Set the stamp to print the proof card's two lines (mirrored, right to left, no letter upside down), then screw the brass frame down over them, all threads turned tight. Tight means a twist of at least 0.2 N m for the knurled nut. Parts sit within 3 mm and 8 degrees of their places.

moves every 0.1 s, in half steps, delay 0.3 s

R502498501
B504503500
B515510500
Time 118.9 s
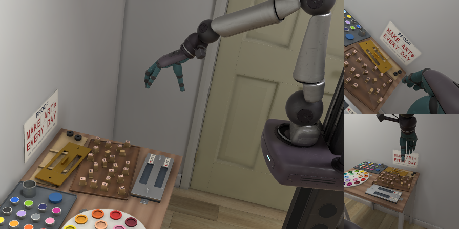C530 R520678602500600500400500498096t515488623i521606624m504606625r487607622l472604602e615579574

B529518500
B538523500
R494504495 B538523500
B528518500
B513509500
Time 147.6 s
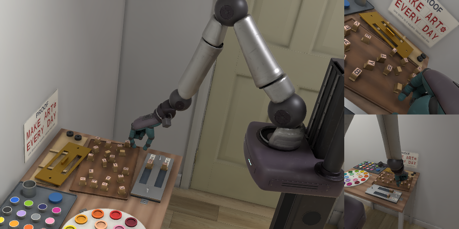C530 R504735596500600500401500511012t515528624i515566625m506544571r490539564l479538558e560600590

R491508516
hold
R500500500
hold
hold
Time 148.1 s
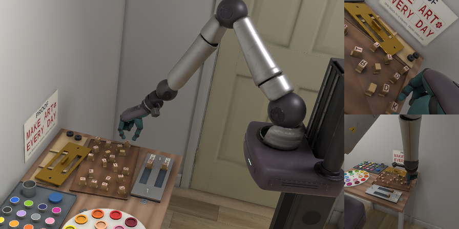C530 R495738609501600500400501505012t515528624i515566625m506544574r490540566l478539559e564608608

R500508497
R500518497500498503500
R500526497
R501526498
R501520498
R501514498t500505500i500496500
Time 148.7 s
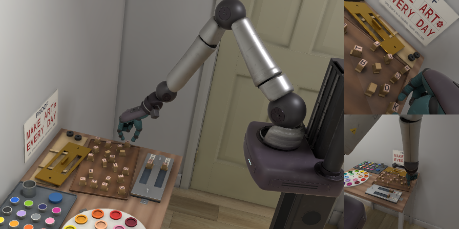C530 R494740609500600500400500505012t515528624i515566625m506544574r490540566l478539559e563609608

R500508500
Ri500495500
Rt500504500i500495500
Rt501500500i500499500
Rt501505498i501496498m500500499r500500499l501500499
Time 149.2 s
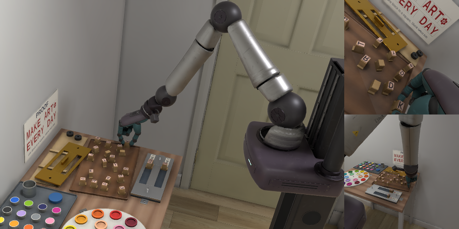C530 R494743609499600500400499504007t515531624i515563625m506544574r490540566l478539559e560612608

R503498500t501507498i501494498m500500497r500500497l501500497
R503486500t500507498
R502472497500504500500i501494498m500500497r500500497l501500497
R506454492500518500500m500500497r500500497
R509448484500534500500m500500497l500500498
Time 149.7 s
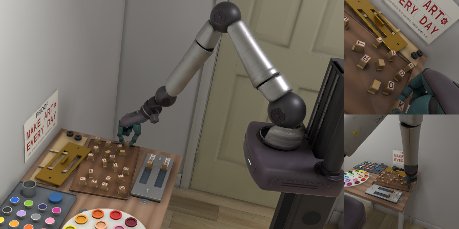C530 R494743609499600500400499504005t515533624i516561625m506544573r490540565l479539558e560613608

R513456477500554500500m500500497r500500497l500500498
R515470474501568498500
R518482473501576498500m500500497r500501498l500501498
R519488472503580500500
R519492472502582501500
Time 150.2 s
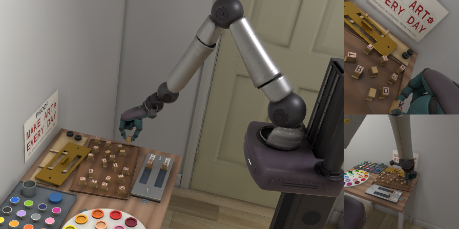C530 R495736607500600500402500520005t515533624i516561625m506544568r490540560l479539554e559605596

R520496470503582500500m500500499r499501499l500501499
R519496472502582501500
R518496471502582501500
R518496466502590501500e513642250
R518496461502600501500e528672269
